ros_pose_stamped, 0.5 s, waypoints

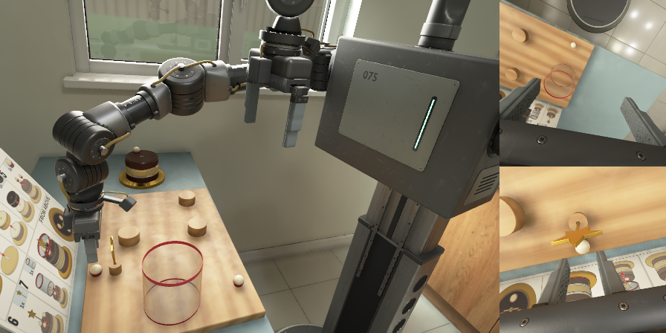R 662 -272 94, 0 0 -100, 19 98 0, 37. L 383 -53 449, 0 0 -100, 0 100 0, 110. Base. Camera 695 352 615, -52 -74 -43, -84 52 12
right_pose: {position: {x: 0.6619, y: -0.2715, z: 0.0938}, orientation: {x: 0.093, y: 0.996, z: -0.001, w: 0.001}}
right_gripper: {position: 0.0368}
left_pose: {position: {x: 0.3832, y: -0.0527, z: 0.4491}, orientation: {x: 0.000, y: -1.000, z: 0.000, w: 0.001}}
left_gripper: {position: 0.1100}
base: {forward: 0.0000, left: 0.0000, turn_left: 0.000}

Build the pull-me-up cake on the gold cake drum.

right_pose: {position: {x: 0.6629, y: -0.2725, z: 0.0382}, orientation: {x: 0.093, y: 0.996, z: -0.001, w: 0.000}}
left_pose: {position: {x: 0.3832, y: -0.0529, z: 0.4491}, orientation: {x: 0.000, y: -1.000, z: 0.000, w: 0.001}}
